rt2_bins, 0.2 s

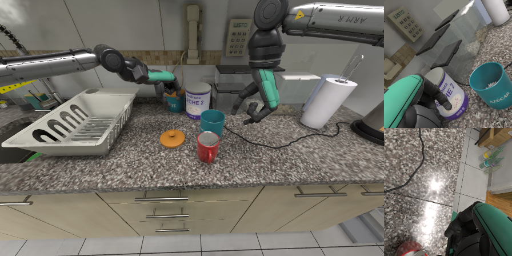R 449 -153 1101, 13 46 -88, -38 -79 -48, 18, tips 15 24 124, 15 70 125, 7 44 74, -10 40 66, -21 39 59. L 576 56 1088, 19 -22 -96, -63 72 -29, 16, tips 15 -25 124, 15 -68 126, 7 -44 74, -10 -40 66, -21 -39 60. Camera 144 -2 1308, 78 -2 -63, -3 -100 0

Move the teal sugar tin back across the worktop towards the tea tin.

0 128 128 128 128 128 128 207 128 128 128 128 128 128 128 128 128 128 128 128 128 128 128 129 89 121 128 127 134 213 128 128 128 128 128 128 128 128 128 128 128 128 128 128 128
